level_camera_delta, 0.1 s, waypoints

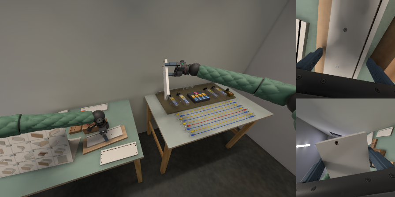R 121 299 700, -100 0 1, 1 86 51, 100. L -342 751 480, 0 100 0, -41 0 91, 110. Base. Camera 800, 0 62 78, 100 0 0

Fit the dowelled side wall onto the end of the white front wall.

R500499500499499500490 L500503500 B500500500
